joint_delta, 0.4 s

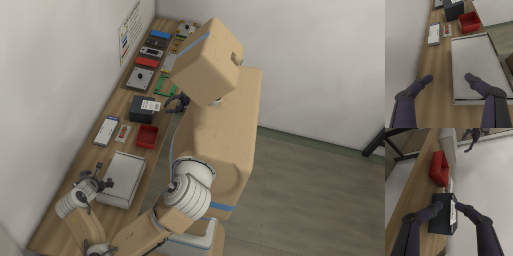R joints -21 61 -56 65 54 57 74, 227 -410 78, 69 69 -22, 26 5 96, 23, tips 0 -20 146, 0 20 146. L joints 39 33 -53 96 -58 -11 119, 376 68 121, 12 -70 -70, -98 1 -18, 64, tips 0 40 146, 0 -40 147. Torso joints 643. Base. Camera 18 675 1242, 4 -65 -76, -97 -21 13

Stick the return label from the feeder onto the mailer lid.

R486480532468509520524499t500500500i500500500 L500500500500500500500501t500500500i500500500 B500500500
